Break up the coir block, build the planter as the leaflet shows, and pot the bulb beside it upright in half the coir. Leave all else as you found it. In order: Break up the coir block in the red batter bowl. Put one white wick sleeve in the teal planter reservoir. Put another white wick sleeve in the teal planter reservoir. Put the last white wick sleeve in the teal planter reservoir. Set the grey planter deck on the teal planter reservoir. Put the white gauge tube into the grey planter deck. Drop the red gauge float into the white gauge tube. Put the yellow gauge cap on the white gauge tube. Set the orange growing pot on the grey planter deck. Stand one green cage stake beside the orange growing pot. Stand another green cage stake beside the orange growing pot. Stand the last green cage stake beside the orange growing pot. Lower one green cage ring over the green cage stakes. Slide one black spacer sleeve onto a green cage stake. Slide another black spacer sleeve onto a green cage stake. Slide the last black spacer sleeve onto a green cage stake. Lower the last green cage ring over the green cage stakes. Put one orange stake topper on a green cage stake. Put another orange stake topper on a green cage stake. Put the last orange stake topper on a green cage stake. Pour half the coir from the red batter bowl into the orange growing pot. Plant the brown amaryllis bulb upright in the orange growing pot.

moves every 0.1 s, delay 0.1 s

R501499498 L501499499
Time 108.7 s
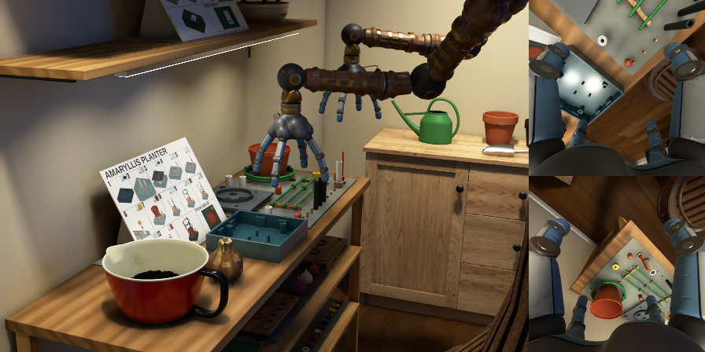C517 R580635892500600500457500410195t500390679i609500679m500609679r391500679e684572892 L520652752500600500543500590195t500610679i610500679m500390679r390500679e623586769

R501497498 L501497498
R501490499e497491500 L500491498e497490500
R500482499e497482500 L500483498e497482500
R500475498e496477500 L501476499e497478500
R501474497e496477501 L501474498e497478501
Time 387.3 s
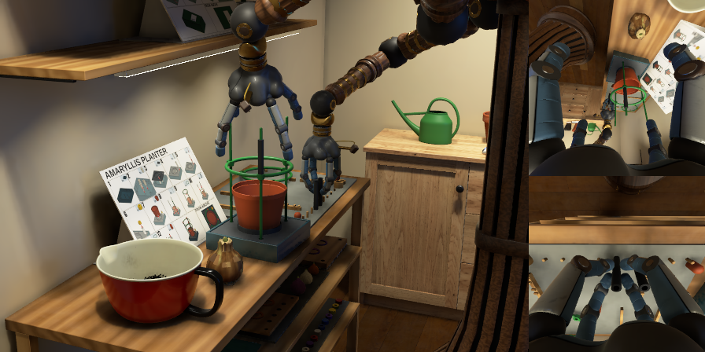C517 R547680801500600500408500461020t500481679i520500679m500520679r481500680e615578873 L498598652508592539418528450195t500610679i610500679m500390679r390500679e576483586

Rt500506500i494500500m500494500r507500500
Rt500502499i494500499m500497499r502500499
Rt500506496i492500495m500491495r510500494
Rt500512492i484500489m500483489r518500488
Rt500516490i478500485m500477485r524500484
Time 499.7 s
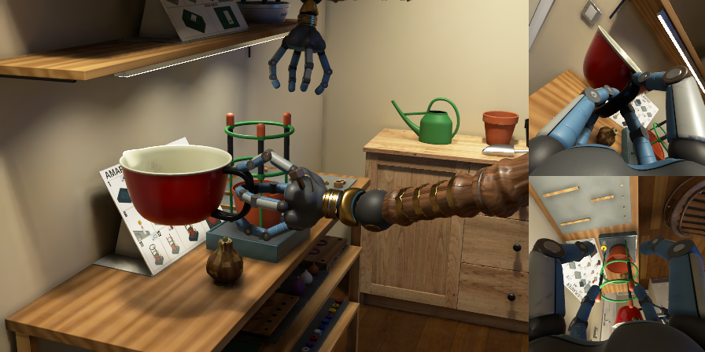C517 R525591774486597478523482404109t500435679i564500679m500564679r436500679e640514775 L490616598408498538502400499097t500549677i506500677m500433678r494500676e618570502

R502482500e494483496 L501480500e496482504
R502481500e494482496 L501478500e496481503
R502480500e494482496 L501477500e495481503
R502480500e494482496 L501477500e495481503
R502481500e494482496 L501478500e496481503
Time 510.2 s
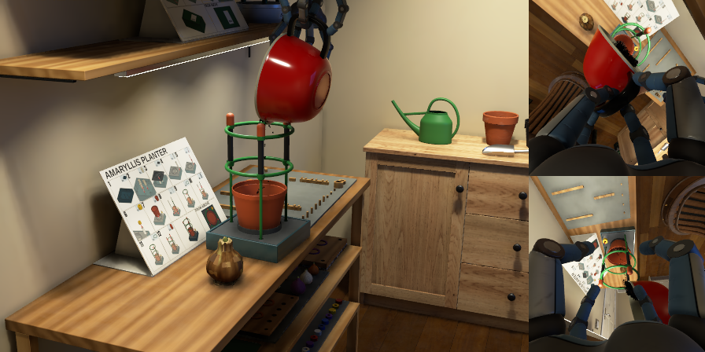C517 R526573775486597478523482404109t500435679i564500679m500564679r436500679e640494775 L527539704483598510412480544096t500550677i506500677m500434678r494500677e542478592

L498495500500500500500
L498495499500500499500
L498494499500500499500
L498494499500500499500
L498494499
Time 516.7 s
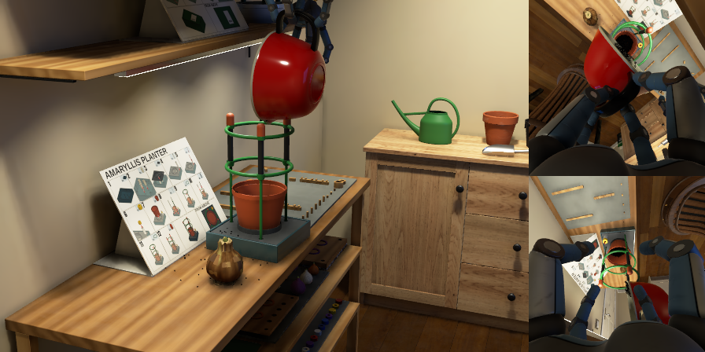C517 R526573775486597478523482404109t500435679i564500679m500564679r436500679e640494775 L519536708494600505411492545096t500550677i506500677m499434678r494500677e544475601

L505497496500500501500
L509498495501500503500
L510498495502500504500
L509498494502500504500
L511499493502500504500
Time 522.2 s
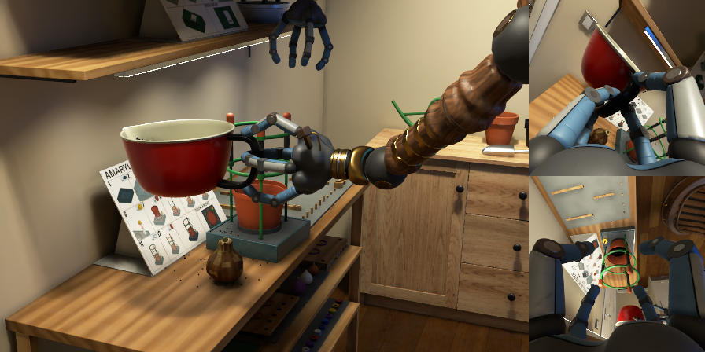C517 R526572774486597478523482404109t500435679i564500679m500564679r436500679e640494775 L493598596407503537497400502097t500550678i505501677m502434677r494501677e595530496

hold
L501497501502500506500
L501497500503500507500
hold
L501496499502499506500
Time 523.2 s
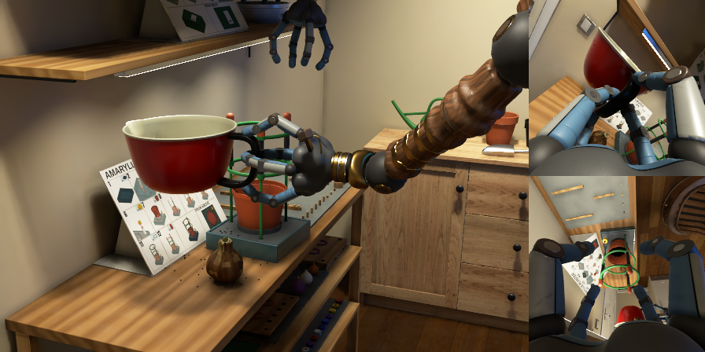C517 R526572774486597478523482404109t500435679i564500679m500564679r436500679e640494775 L493598596407500537500400500097t500550678i506501677m499434677r494501677e596532498

L501496499502500505500
hold
hold
hold
hold
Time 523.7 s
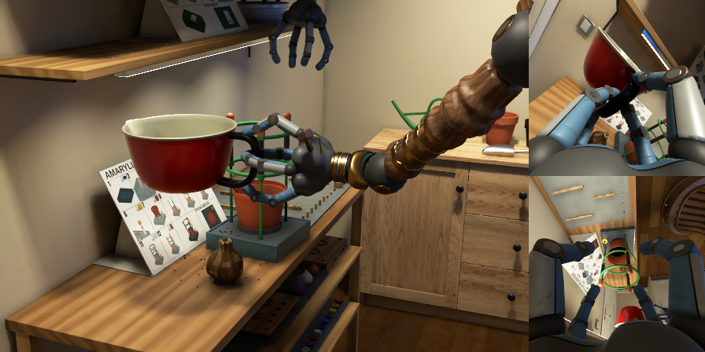C517 R526573774486597478523482404109t500435679i564500679m500564679r436500679e640494775 L493597596407499537501400500097t500550678i506501677m499434677r494501677e596532498

hold
Lm501563472
hold
hold
hold
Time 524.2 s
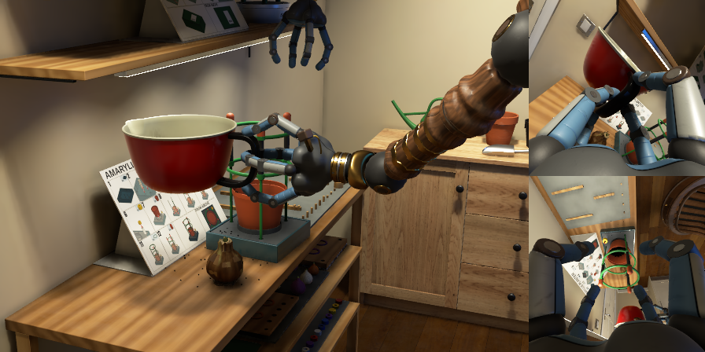C517 R526573774486597478523482404109t500435679i564500679m500564679r436500679e640494775 L493598596407499537501400500097t500550678i506501677m500434677r494501677e596532498

hold
hold
R502501500 L501499500
R502505500e494507496 L501503500e497507503
R502510500e494512496 L501508501e497512502
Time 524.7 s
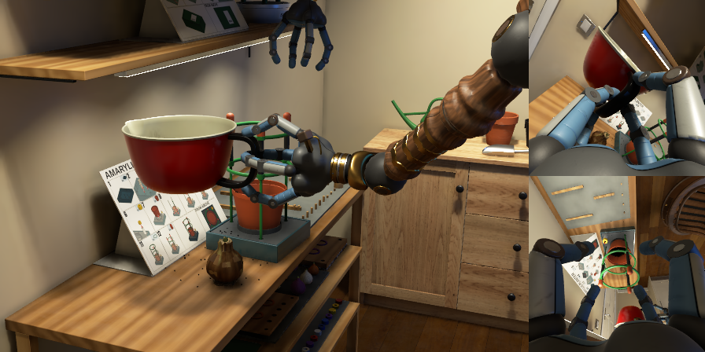C517 R526573774486597478523482404109t500435679i564500679m500564679r436500679e639494775 L493598596407499537501400500097t500550678i506501677m500434677r494501677e596532498

R502514500e494516496 L501512501e499518503
R502517500e494518496 L501515501e500521503
R503521500e494522496 L502520500e500525504
R503524500e494525495 L502523500e500527505
R502526500e493526494 L501524500e500527506
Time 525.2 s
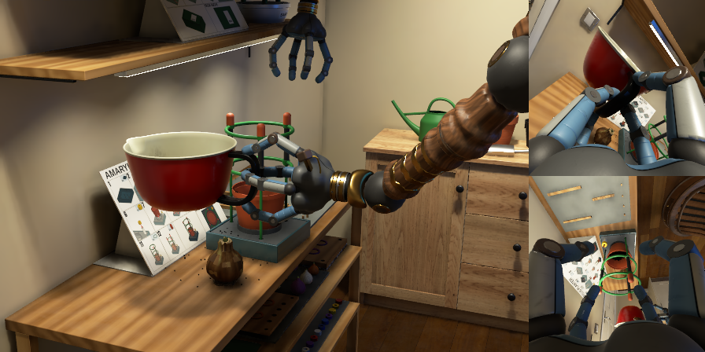C517 R526584775486597478523482404109t500435679i564500679m500564679r436500679e639503775 L493609596407499538501400500097t500550678i506501677m500434677r494501677e595540498

R502523499e493523495 L501521500e500526505
R502521500e494521496 L501519501e500525504
R502520500e494521496 L501518501e500524503
R502520500e494522496 L501519500e500524503
R502520500e494522496 L501518500e500524503
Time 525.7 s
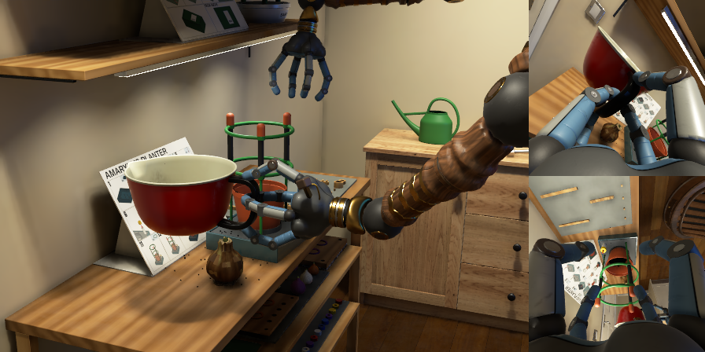C517 R526596774486597478523482404109t500435679i564500679m500564679r436500679e639516774 L493621596407499538501400500097t500550678i506501677m500434677r494501677e595553498

R502520500e494522496 L501519500e500525503
R502521500e494523496 L501519501e500525503
R502521500e494523496 L501519501e500525503
R502521500e494523496 L501519501e500525503
R502522500e494523496 L501520500e500525504
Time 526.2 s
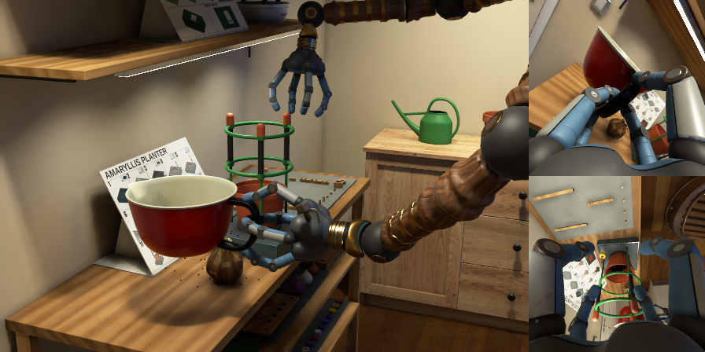C517 R526609774486597478523482404109t500435679i564500679m500564679r436500679e639529774 L493634596407499538501400500097t500550678i506501677m500434677r494501677e595566498

R502522500e494523496 L501520500e500525504
R502520499e494522496 L501519500e500525503
R502521499e494522496 L501519500e500525503
R502522500e495523496 L501520500e500525503
R502521500e495523496 L501519501e500525503
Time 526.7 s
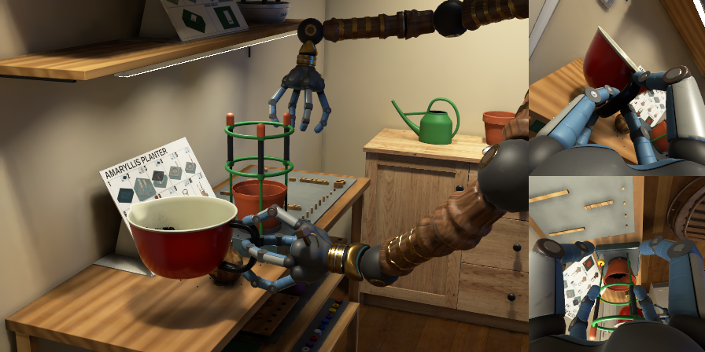C517 R526622774486597478523482404109t500435679i564500679m500564679r436500679e639541774 L493647596407499538501400500097t500550678i506501677m500434677r494501677e595578498

R502521500e495523496 L501519501e500525503
R502520500e495522496 L501519500e500525503
R502521500e494522496 L501519500e500525503
R502519500e495522496 L501518501e500524502
R502516500e495521497 L501515500e500523501
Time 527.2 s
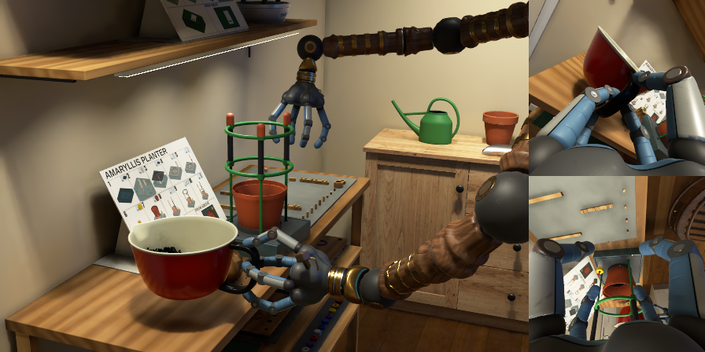C517 R526634774486597478523482404109t500435679i564500679m500564679r436500679e639553774 L493659596407499538501400500097t500550678i506501677m500434677r494501677e595591498

R502512500e495516497 L501510500e501519500
R502508500e495510497 L501506500e501514502
R502504500 Le500508504
hold
hold
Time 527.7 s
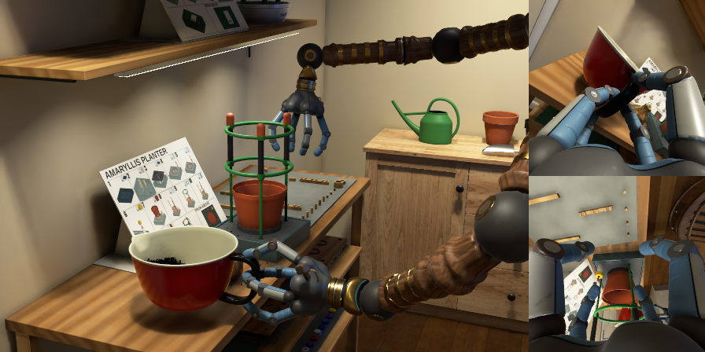C517 R526639775486597478523482404109t500435679i564500679m500564679r436500679e639561775 L493664596407499538501400500097t500550678i506501677m500434677r494501677e595598497

hold
hold
L500499500
L500506501
L499514503
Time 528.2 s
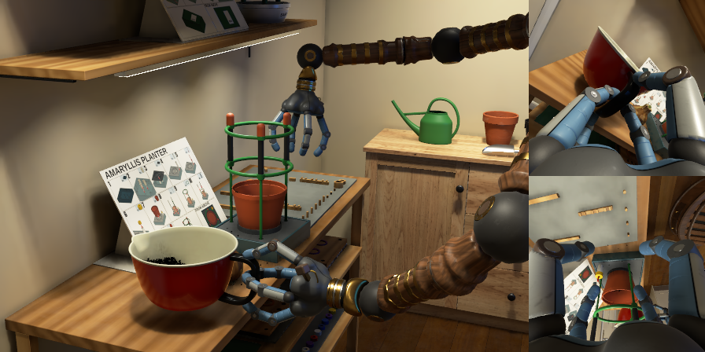C517 R526640775486597478523482404109t500435679i564500679m500564679r436500679e639561775 L493665596407499537501400500097t500550678i506501677m500434677r494501677e595598498

L499518503502499505500
L499517503
L500512502
L501508501
L501506500
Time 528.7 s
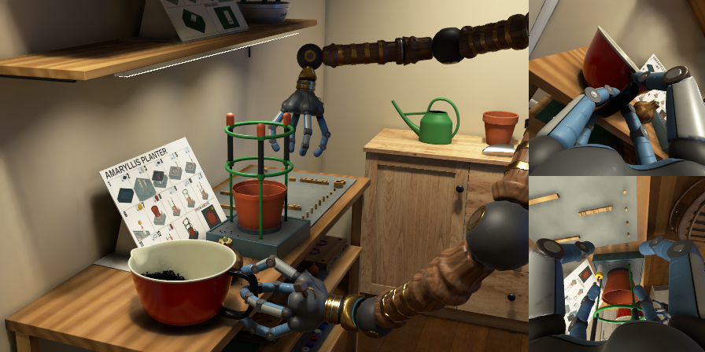C517 R526640775486597478523482404109t500435679i564500679m500564679r436500679e639561775 L492674598407498537502400499097t500550678i506501677m500434677r494501677e594604504

L501505500502500504500
L501502500
L501501499500500500500t500471488i460499464m500550483r540499464
Lt500490497i484500490m500518497r516500490
Lt500501500i501500500m500500501r499500500
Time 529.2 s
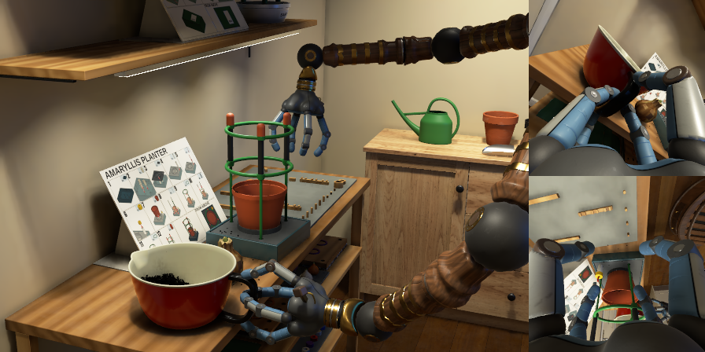C517 R526640775486597478523482404109t500435679i564500679m500564679r436500679e639561775 L492677597407499537501400499097t500550678i506501677m500434677r494501677e594605506

L501500501500500501500t500501500m500499500
Lt500501500i501500499m500499500r499500499
Lt500501500i501500499m500498500r499500499
Lt500505500i506500499m500495500r494500499
Lt500513501i519499501m500488501r480499501
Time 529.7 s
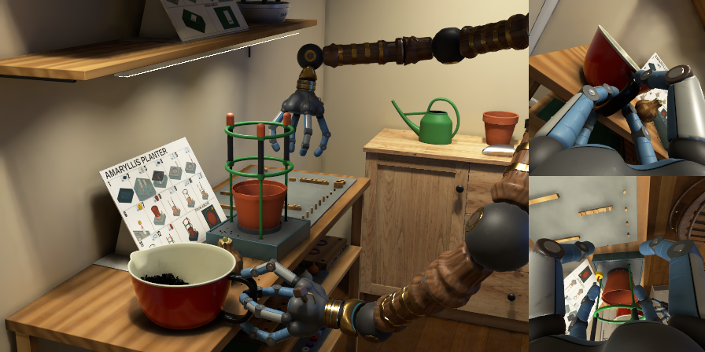C517 R526640775486597478523482404109t500435679i564500679m500564679r436500679e639561774 L492677598407498537501400499103t500554678i509501677m500432677r490501677e594606506

Lt500518500i530499502m500484501r468499501
Lt500518500i537499502m500483501r462499502
Lt500517500i539500501m500483500r462500501
Lt500517500i539500500m500483500r463500501
Lt500517500i534500500m500482500r467500500
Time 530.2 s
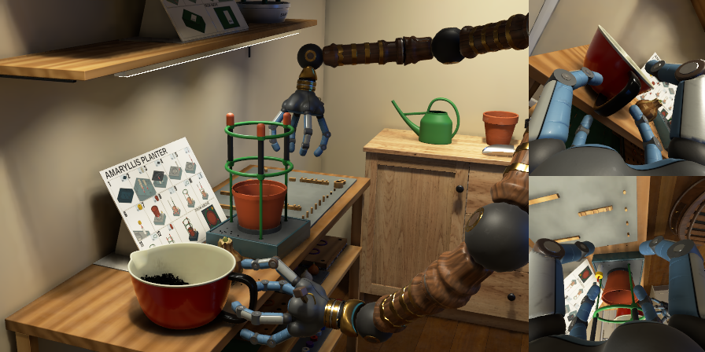C517 R526640775486597478523482404109t500435679i564500679m500564679r436500679e639561774 L492677598407498537502400499146t500576679i547500679m500411679r451500679e594606506

Lt500514500i526500500m500485500r475500500
Lt500507500m500493500
Lt500501500m500499500
Lt500497500m500503500
Lt500496500m500504500
Lt500496500m500504500
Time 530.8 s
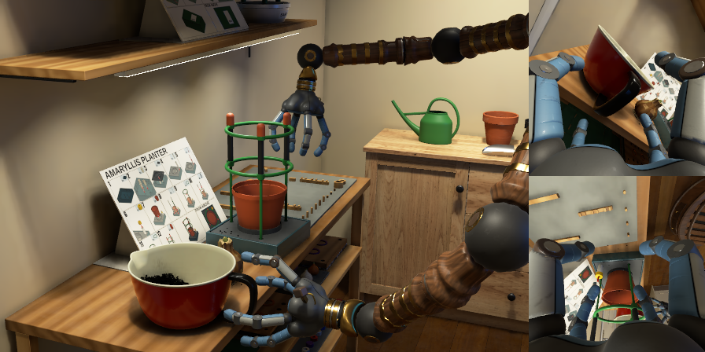C517 R526640775486597478523482404109t500435679i564500679m500564679r436500679e639561774 L492677598407498537502400499178t500592679i584500679m500394679r416500679e594606506

Lt500496500m500504500
Lt500496500m500504500
Lt500496500m500504500
Lt500497500m500504500
Lt500498500m500504500
Lm500505500
Lm500505500
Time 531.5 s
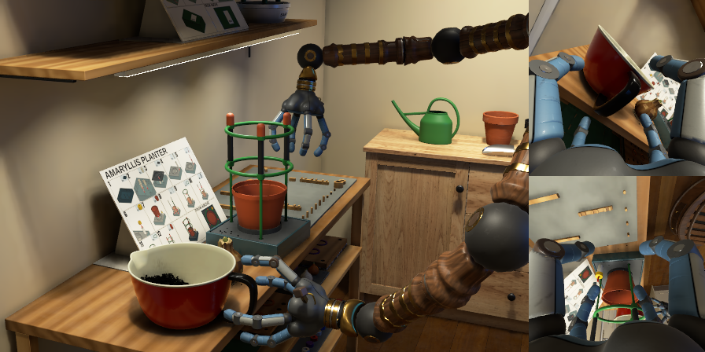C517 R526640775486597478523482404109t500435679i564500679m500564679r436500679e639561774 L492677598407498537502400499162t500585679i584500679m500404679r416500679e594606506

Lm500505500
Lm500504500
Lm500504500
Lm500505500
Lm500505500
Lm500505500
hold
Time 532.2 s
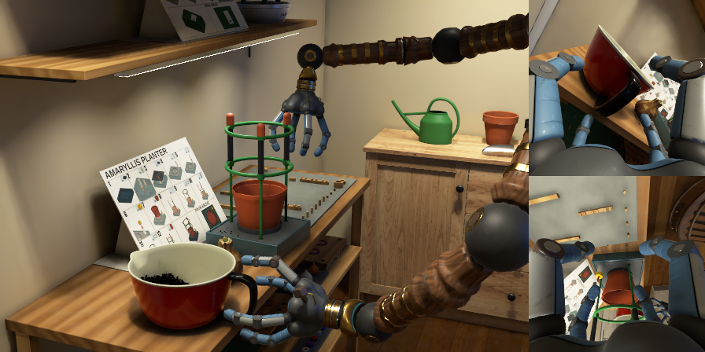C517 R526640775486597478523482404109t500435679i564500679m500564679r436500679e639561774 L492677598407498537502400499152t500585679i584500679m500414679r416500679e594606506

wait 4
L501500501
hold
L501499501
hold
hold
L506496498497499493500
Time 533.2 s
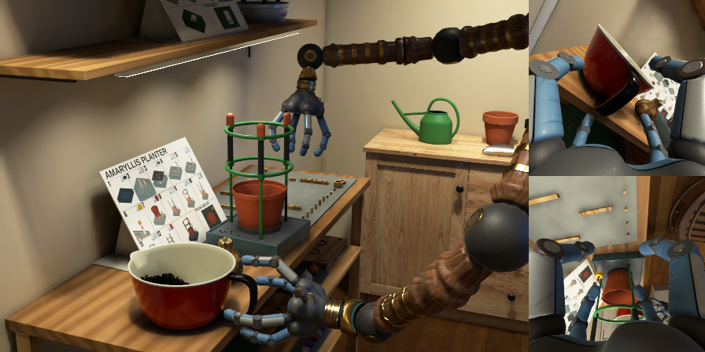C517 R526640775486597478523482404109t500435679i564500679m500564679r436500679e639561774 L492677598407498537502400499150t500585679i584500679m500415679r416500679e594606506

L512492496494499486500
L513488496494500485500
L510485498494501485500
L503480500495501486500
L496475502495500487500
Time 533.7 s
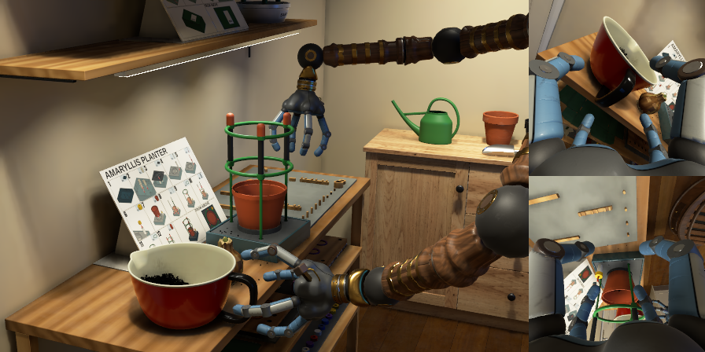C517 R526639775486597478523482404109t500435679i564500679m500564679r436500679e639561774 L497673597410524535477403509150t500585679i584500679m500415679r416500679e594595496

L494472503495500487500
L494473504495500487500
L493475503496500489500
L493479503497500491500
L492486504498500495500
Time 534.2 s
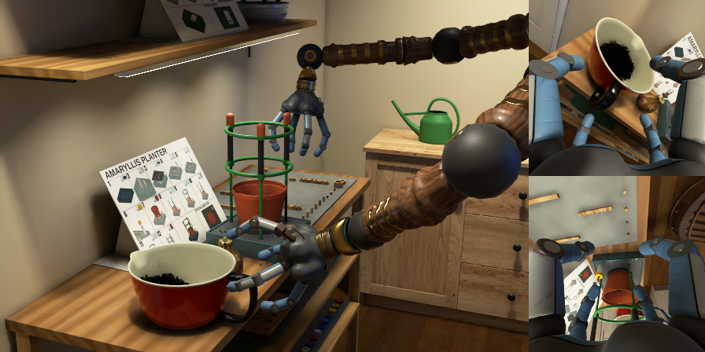C517 R526640775486597478523482404109t500435679i564500679m500564679r436500679e639561774 L493660598418547532456412517150t500585679i584500679m500415679r416500679e579571493

L490494505499500498500
L487498505
L484498506
L481498506
L480500507
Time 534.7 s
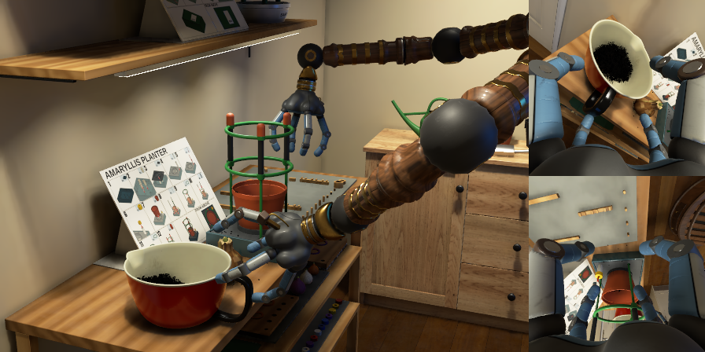C517 R526639774486597478523482404109t500435679i564500679m500564679r436500679e639561774 L486658601420551531453414518152t500585679i584500679m500414679r416500679e572563497

L481499508
L481499508m500503500
L482499507
L483498506
L490498504m500503501
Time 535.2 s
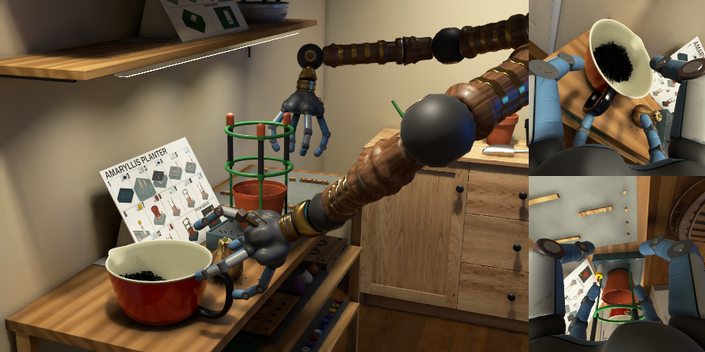C517 R526640775486597478523482404109t500435679i564500679m500564679r436500679e639561774 L475658605420551531453414518151t500585679i584500679m500414678r416500679e566562503

L497498501
L503495499498500497500m501504501
L505491498497500492500
L506490498496500490500m500501500
L506490499496500490500m500499500
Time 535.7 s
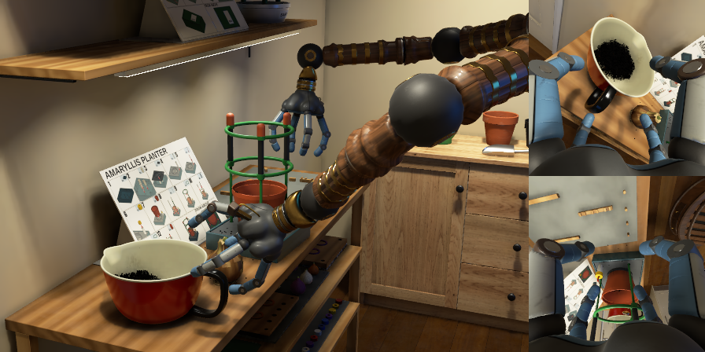C517 R526640775486597478523482404109t500435679i564500679m500564679r436500679e639561775 L474656605424558530446418521148t500585679i584500679m501417679r416500679e562555506

L504493500497500493500
Lm500498500
L502499499
hold
hold
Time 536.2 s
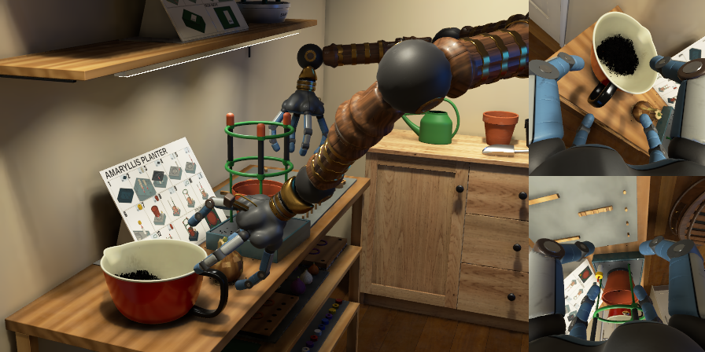C517 R526640775486597478523482404109t500435679i564500679m500564679r436500679e639561775 L476654605429564528440424524150t500585679i584500679m500416679r416500679e557543509

hold
R504478496 L506498518501494496500t500494500i495500500m500504500r505500500
R507456493 L512496535501488491500t500488500i490500500m500510500r511500500
R507448494e505475508 L515494546501486489500t500488500i489500500m500511500r512500500
R507449495 L515493548500485488500i489500500m500511500r512500500e475496554
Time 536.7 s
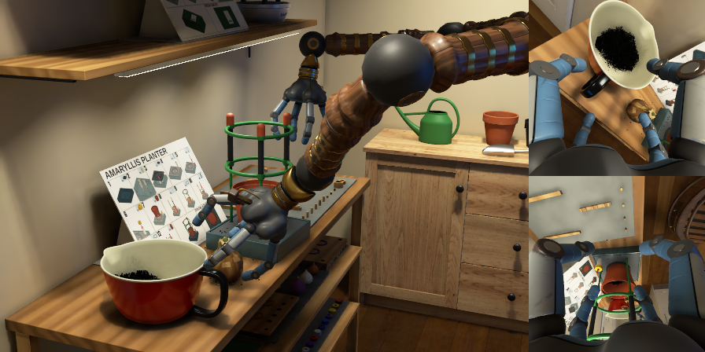C517 R527628773486597479523482404109t500435679i564500679m500564679r436500679e642557777 L479653614432570521431429515136t500577679i578500679m500421679r422500679e553541517

R506448495 L513493548500484486500t500496500i488500500m500511500r512500500e477495557
R506448495 L511493547501484485500t500497500i488500500m500512500r512500500
R506448494 L508493544501485484500t500493500i488500500m500512500r512500500
R506448494 L505493541500487483500t500489500i488500500m500512500r512500500
R506448496e497473500 L502493536500488483500t500488500i488500500m500513500r512500500
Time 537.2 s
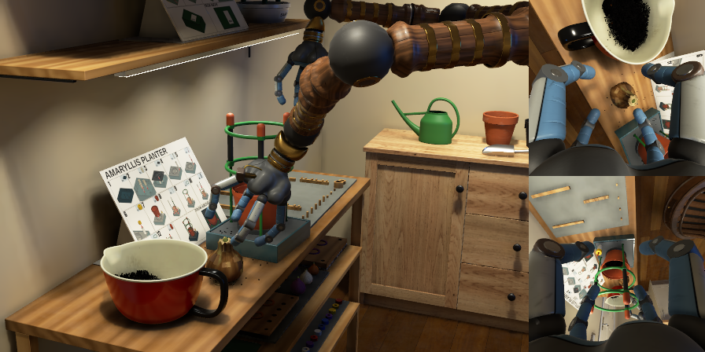C517 R530603770486597479523482404109t500435679i564500679m500564679r436500679e645543781 L485651637448585505415448493113t500569679i563500679m500436679r438500679e542539544

R507449497e496473499 L500495531501489482500t500488500i487500500m500513500r512500500
R509449499e496474498 L498497523501491481500t500488500i487500500m500513500r513500500
R508452501e496475497 L496499516502492481500t500488500i487500500m500513500r513500500
R506472500 L497506508502493480500t500488500i494500499m500506499r506500499
R502489498 L497509504502494481500t500488500i494500499m500507499r506500499
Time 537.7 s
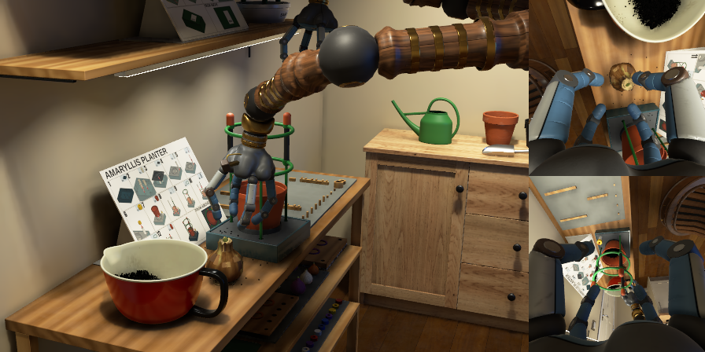C517 R533575770486597479523482404109t500435679i564500679m500564679r436500679e646529782 L485650653480598499405480475075t500550679i544500679m500455679r456500679e540543564

R500498498500501500500 L498514501502497488500t500496498i492500497m500509497r508500497e503520522
L500519499501499495500t500485494i472500489m500528489r528500489e503516517
L501512498t500499500i499500500m500501500r500500501
L502504498500499500500t500488497i488500495m500513495r512500495
Lt500504504i513500506m500487506r486500506
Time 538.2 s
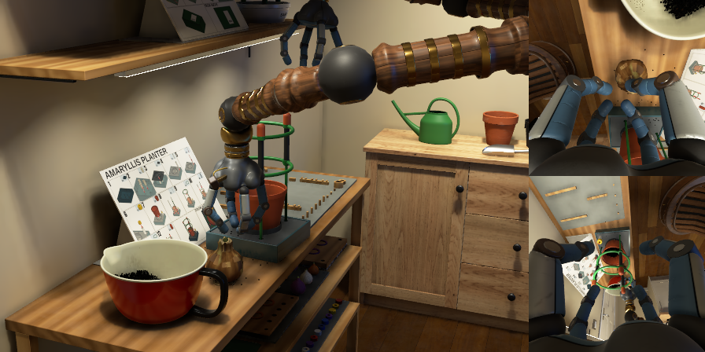C517 R534573770486597479522482404109t500435679i564500679m500564679r436500679e647527782 L484658654500600500405500469038t500533675i524500673m500476673r476500673e541552571

hold
hold
hold
Lt500501500
L501499498
hold
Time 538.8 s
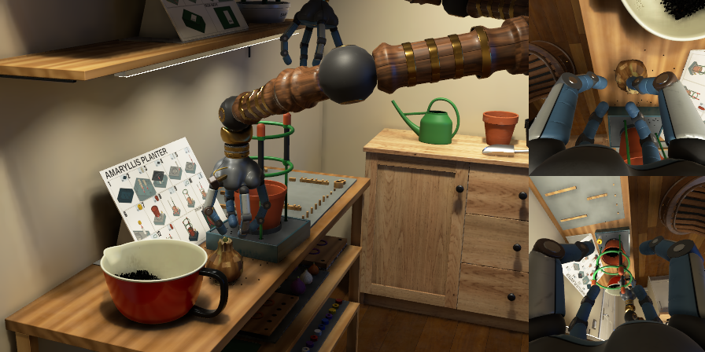C517 R534573770486597479522482404109t500435679i564500679m500564679r436500679e647527782 L484658654500600500405500469054t500537679i537500679m500463679r462500679e541552572

R501498498
hold
R501499498
B503499500
B510497500
B518495500
B523493500
